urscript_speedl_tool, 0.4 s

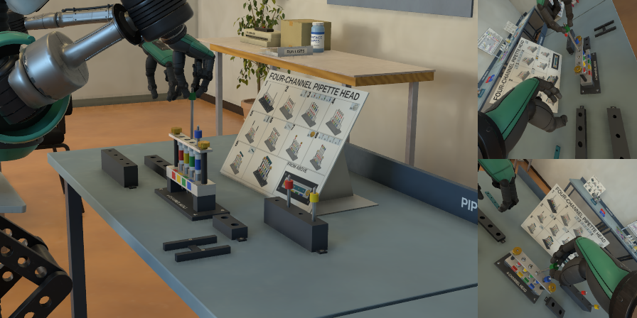R -104 283 1739, 0 100 0, 75 0 66, 10, tips 15 33 125, 24 57 125, 7 59 126, -10 41 61, -21 40 55. L -187 327 1959, 0 100 0, -82 0 57, 37, tips 15 -21 124, 24 -73 125, 6 -73 125, -10 -40 66, -21 -39 60. Base. Camera 548, 0 24 97, 100 0 0

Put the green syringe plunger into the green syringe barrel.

speedl(in_tool([-0.001, -0.005, 0.014, -0.04, -0.03, 0.00]), a=5) # right
rq_move(255) # right
set_thumb([0.000, 0.000, 0.000]) # right
set_index([0.000, 0.000, 0.000]) # right
set_middle([0.000, 0.000, 0.000]) # right
set_ring([0.000, 0.000, 0.000]) # right
set_little([0.000, 0.000, 0.000]) # right
speedl(in_tool([0.000, 0.000, 0.000, 0.00, 0.00, 0.00]), a=5) # left
rq_move(157) # left
set_thumb([0.000, 0.000, 0.000]) # left
set_index([0.000, 0.000, 0.000]) # left
set_middle([0.000, 0.000, 0.000]) # left
set_ring([0.000, 0.000, 0.000]) # left
set_little([0.000, 0.000, 0.000]) # left
set_base([0.000, 0.000, 0.000])
